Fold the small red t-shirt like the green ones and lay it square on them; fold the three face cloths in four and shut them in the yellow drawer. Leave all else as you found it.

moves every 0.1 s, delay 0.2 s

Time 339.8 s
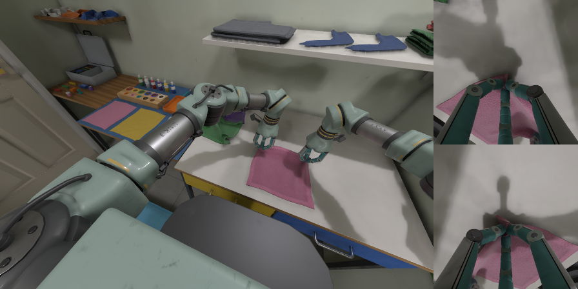C548 R600631348500600500463500407004t500491646i507505647m489507646e615560280 L554630367500600500538500593005t500508647i510493647m491493647e492554336 E522548

hold
R499494496 L496494497501499500500
R498489492502500499500 L495489494502499499500
R496483489503500498500 L494483489504500499500
R494479486504500498500 L494480485505500498500
R492478484505500498500 L493480482505500498500
R493480481505500498500 L492481480505500498500
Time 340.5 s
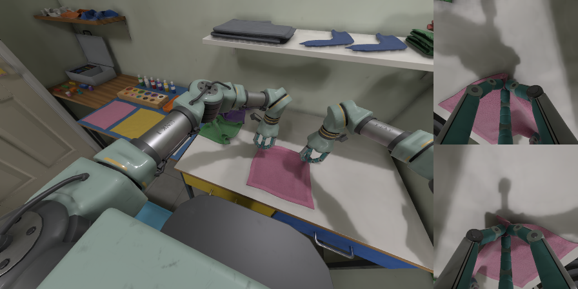C548 R599628346501600502463502407004t500491646i507505647m489507646e617558277 L553628365501600502538498593005t500508647i510493647m491493647e489552337 E522548

R492484479505500498500 L491485478506500498500
R491487477505500498500 L490487477506499498500
R491489475506500497500 L490489475506499498500
R491492474506500497500 L489491475505500498500
R491495474506500497500 L489495474506500498500
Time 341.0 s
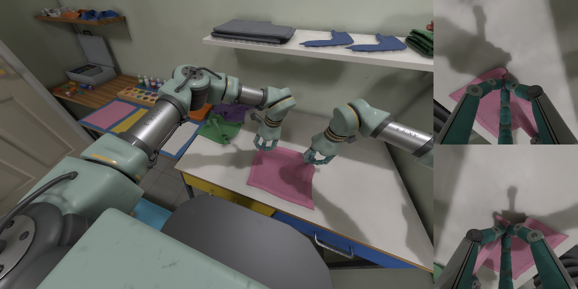C548 R596620338504599510463511408004t500491646i507505647m489507646e624554269 L551621357504599510538489592005t500508647i510493647m491493647e480544341 E522548

R491499474506500498500 L489499475506500497500
R491503474506500497500 L490503475507500497500
R491507475507500497500 L490506475507500497500
R491510476507500497500 L490509476507500497500
R491512476507500497500 L490511477507500497500e501502500
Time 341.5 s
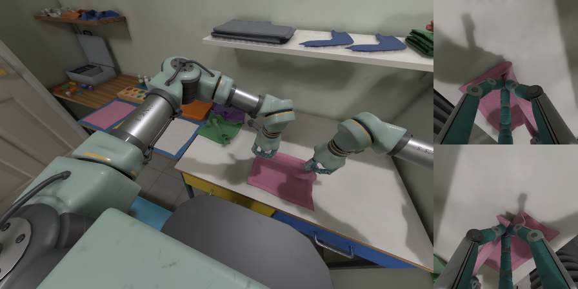C548 R593619328508598520463521409004t500491646i507505646m489507646e631555260 L547619346508598520537478590005t500508647i510493647m491494647e475541342 E522548

R491514478506500497500 L491514478506500497500
R492516480506500498500 L492516480506500498500
R493516482505500498500 L492517483505499498500
R494515485504500498500 L493515486504500499500
R495511489503500498500 L494510489503500499500
